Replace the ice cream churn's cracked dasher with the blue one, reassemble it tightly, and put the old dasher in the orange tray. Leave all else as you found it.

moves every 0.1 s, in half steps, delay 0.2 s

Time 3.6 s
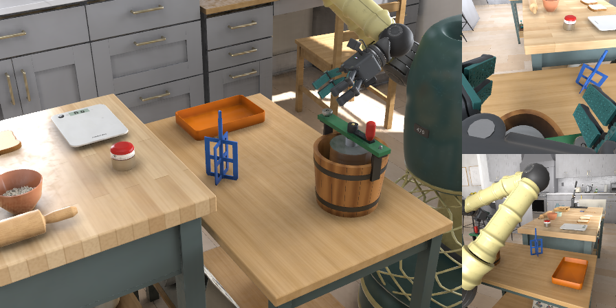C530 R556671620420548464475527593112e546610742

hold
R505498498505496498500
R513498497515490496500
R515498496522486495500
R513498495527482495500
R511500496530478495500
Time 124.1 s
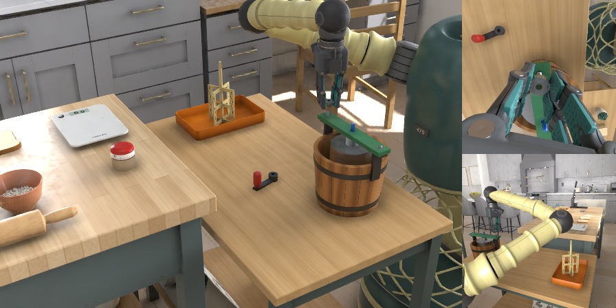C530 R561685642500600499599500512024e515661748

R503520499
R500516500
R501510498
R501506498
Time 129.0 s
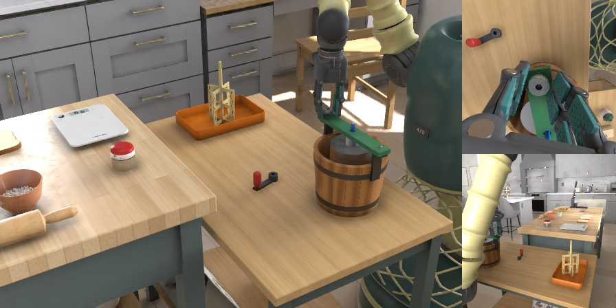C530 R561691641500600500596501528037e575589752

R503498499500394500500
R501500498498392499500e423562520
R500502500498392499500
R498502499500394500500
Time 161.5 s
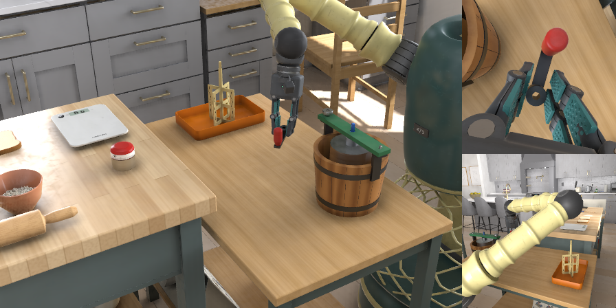C530 R533700638493596474403499525027e531636773

R552440472499464497500
R558446469499464497500
R561452468496464498500
R565458463496464498500
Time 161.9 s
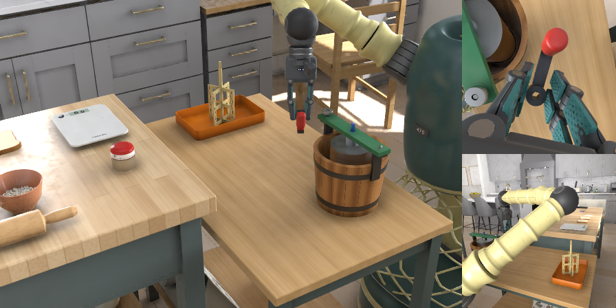C530 R546685631502596473400501495027e532632767

R567464464496466498500
R571472464495466497500
R572480462494466499500
R575490461494468499500
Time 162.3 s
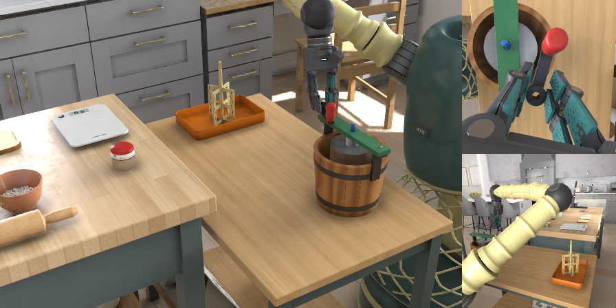C530 R561678623510595472405501469027e531630758

R573500460495474497500
R554514471496484498500
R533524483498492499500
R514516494
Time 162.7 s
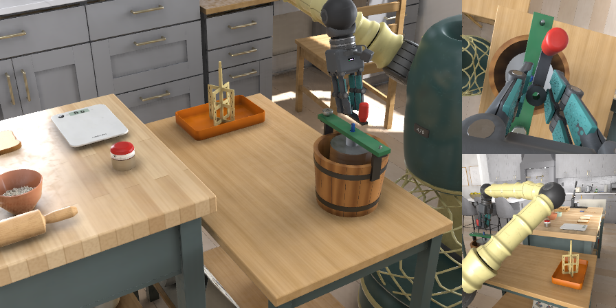C530 R574679617515595472411500454027e531629748

R504504497498500499500
hold
hold
R500514500
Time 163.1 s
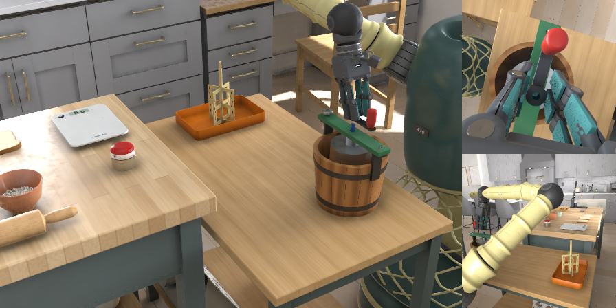C530 R576681616515594471412500453027e530630747

R499526502
R499530502
R502526501500498500500
R502524501
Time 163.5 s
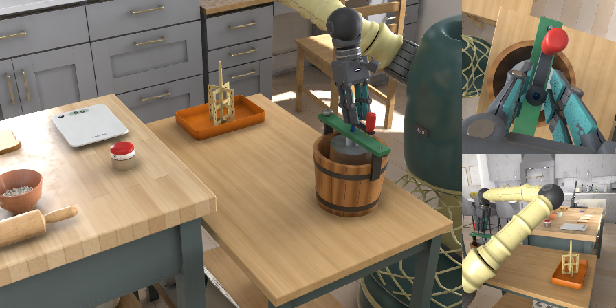C530 R576686616515594471412500453027e529631747

R500522500
R500514500
hold
hold
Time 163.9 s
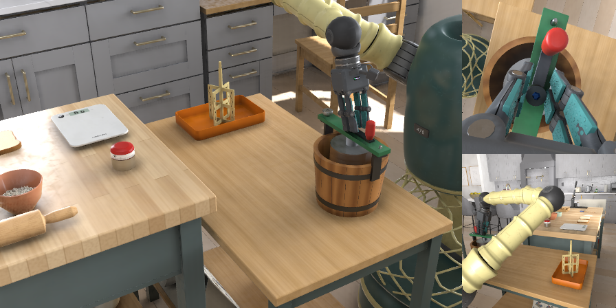C530 R576690616516594471412500452027e528633746

R500500500500500500519
hold
hold
hold
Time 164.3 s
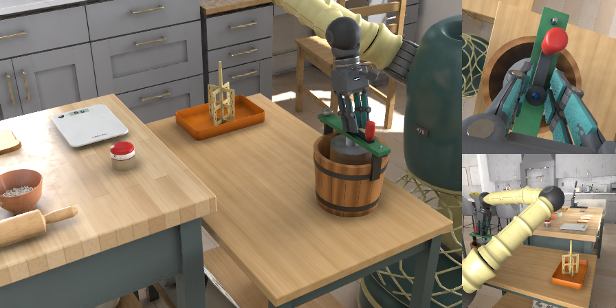C530 R576690616515594471412500452043e528633747

hold
hold
R501480498
R502458501500500500534
R505434507
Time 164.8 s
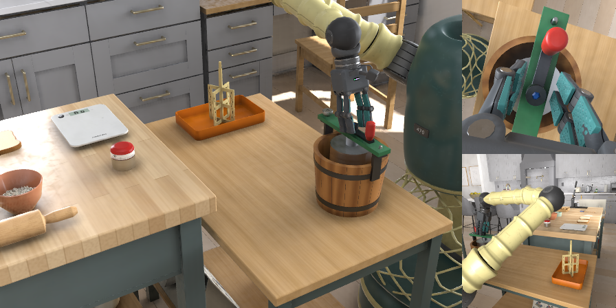C530 R576688616516594471412500452046e529632747

R510416516
R516412530
R522414545
R526428551
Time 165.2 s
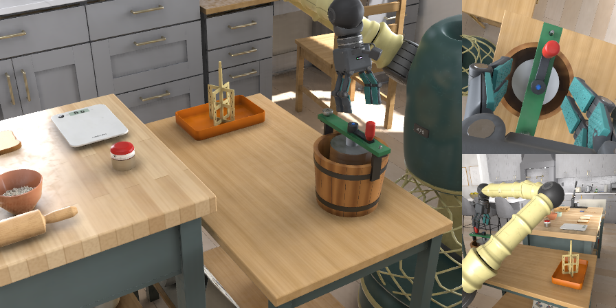C530 R578672620515594471412500452080e533627751

R527446549
R520472537
R512494521
R506504510
